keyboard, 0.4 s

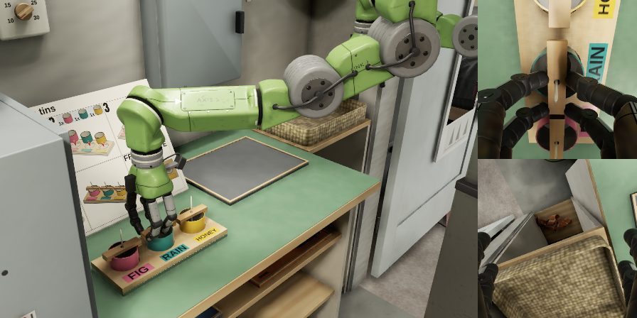R 349 415 1326, 0 100 0, -91 0 -41, 126, tips 18 -74 147, 18 74 147, -18 74 147, -18 -74 147. L -168 559 802, -1 100 -1, 71 0 -70, 14, tips 18 14 147, 18 -16 147, -18 -15 147, -18 15 146. Base. Camera 624, 1 45 90, 100 -1 0

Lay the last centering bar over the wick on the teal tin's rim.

L> f3 w1 z4 thumb 0 7 2 index 0 -8 2 middle 0 -8 2 ring 0 7 2
